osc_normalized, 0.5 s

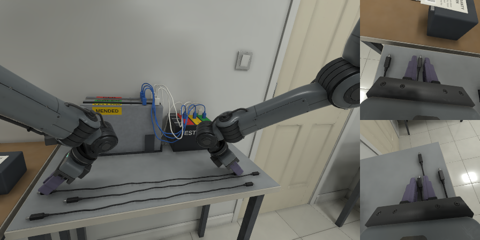R 307 -243 28, -2 -70 -71, -100 3 1, 20. L 329 362 29, 3 71 -71, 100 -4 0, 20. Base. Camera -144 156 405, 89 -30 -35, -29 -95 10

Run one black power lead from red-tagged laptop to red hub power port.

[0.003, 0.002, -0.047, -0.011, -0.003, -0.002, 0.58, -0.004, 0.001, -0.052, 0.000, 0.000, 0.000, 0.58, 0.000, 0.000, 0.000]
